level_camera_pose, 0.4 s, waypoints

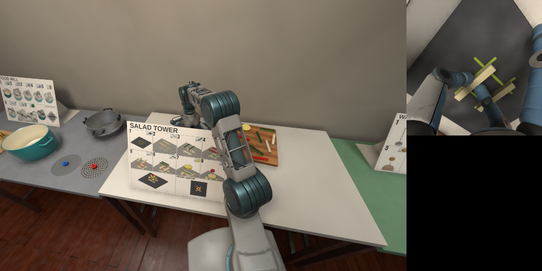R -68 632 640, 1 100 0, 19 0 98, 8, tips 0 -15 157, 112 0 147, 0 13 157, -112 0 147. Base. Camera 669, 0 71 71, 100 0 0
R483658410501600500519500598008t500500500i500500500m500500500r500500500 B500500500

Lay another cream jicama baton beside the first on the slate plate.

R483660410500600500519500598012t500498500m500502500
